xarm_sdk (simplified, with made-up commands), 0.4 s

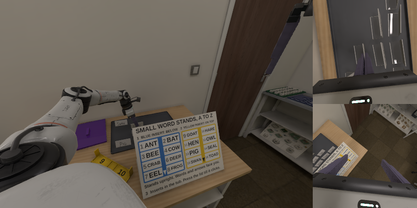R 562 35 521, 40 6 -91, 14 -99 0, 128. L 455 662 36, 25 -9 -96, -36 -93 -1, 2. Base. Camera 129 68 587, 57 66 -50, 75 -66 0
right.set_servo_cartesian([561.6, 35.2, 520.9, -180.0, -24.1, 8.0])
right.set_gripper_position(850)
left.set_servo_cartesian([454.8, 661.7, 36.0, -179.5, -15.7, -21.4])
left.set_gripper_position(13)
base.move(0.0, 0.0, 0.0)

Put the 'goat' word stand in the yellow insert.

right.set_servo_cartesian([561.6, 35.3, 520.9, -180.0, -24.1, 8.0])
left.set_servo_cartesian([453.7, 661.0, 70.3, -179.7, -15.6, -21.6])
left.set_gripper_position(0)
base.move(-0.1, 0.0, 0.0)
